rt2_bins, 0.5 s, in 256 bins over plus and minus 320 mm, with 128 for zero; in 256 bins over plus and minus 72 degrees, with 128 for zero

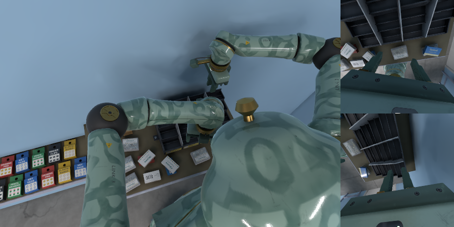R 446 -256 195, 1 0 -100, 98 -19 1, 24. L 293 -126 125, 0 -1 -100, -53 -85 1, 78. Base. Camera 82 127 869, 42 -24 -87, -45 -89 3

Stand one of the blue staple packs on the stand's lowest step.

0 128 128 129 128 129 109 200 128 128 128 128 128 128 74 128 128 128
